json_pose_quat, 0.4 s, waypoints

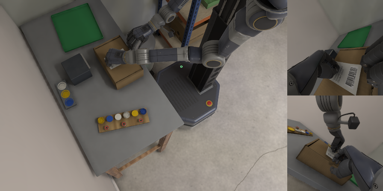R 333 -172 891, 53 0 -85, 85 2 53, 16, tips 15 31 124, 21 62 125, 4 62 125, -12 63 121, -28 65 110. L 461 -172 890, 14 -28 -95, -66 69 -31, 0, tips 15 -44 123, 22 -52 126, 4 -49 125, -12 -51 122, -27 -53 110. Base. Camera 657 458 2026, -18 -31 -93, -85 53 -1
{"right": {"position": [0.333, -0.172, 0.891], "rotation": [0.196, 0.672, 0.687, 0.192], "gripper": 0.016, "thumb": [0.015, 0.031, 0.124], "index": [0.021, 0.062, 0.125], "middle": [0.004, 0.062, 0.125], "ring": [-0.012, 0.063, 0.121], "little": [-0.028, 0.065, 0.110]}, "left": {"position": [0.461, -0.172, 0.890], "rotation": [0.015, -0.359, 0.919, -0.161], "gripper": 0.000, "thumb": [0.015, -0.044, 0.123], "index": [0.022, -0.052, 0.126], "middle": [0.004, -0.049, 0.125], "ring": [-0.012, -0.051, 0.122], "little": [-0.027, -0.053, 0.110]}, "base": [0.000, 0.000, 0.000]}

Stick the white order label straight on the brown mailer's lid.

{"right": {"position": [0.321, -0.172, 0.849], "rotation": [0.158, 0.677, 0.701, 0.160], "little": [-0.028, 0.065, 0.109]}, "left": {"position": [0.449, -0.171, 0.887], "rotation": [0.013, -0.359, 0.920, -0.159], "thumb": [0.017, -0.055, 0.119], "index": [0.020, -0.042, 0.123], "middle": [0.005, -0.046, 0.124]}}
